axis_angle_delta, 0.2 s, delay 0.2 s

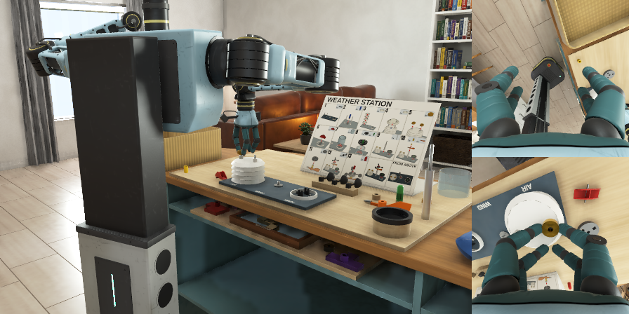R 432 -46 983, -1 -1 -100, 60 80 -1, 20, tips 19 -18 131, 19 18 131, -19 10 129, -19 -10 128. L 369 356 1187, 0 0 -100, 73 -68 0, 94, tips 19 55 131, 19 -55 131, -19 -55 131, -19 55 131. Base. Camera -804 -669 1292, 86 46 -23, 47 -88 -2

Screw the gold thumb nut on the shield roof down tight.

right position: -0.9 -0.6 0.0; rotation: 0.01 -0.01 -1.00 34.1; gripper: 0.4; thumb: 0.0 1.7 -0.8; index: 0.0 -2.6 -1.3; middle: 0.0 -1.7 -0.9; ring: 0.0 1.7 -0.9
left position: 0.0 0.0 0.0; gripper: 9.5; thumb: 0.0 0.1 0.0; index: 0.0 0.0 -0.1; ring: 0.0 0.0 0.0
base: 0.0 0.0 0.0
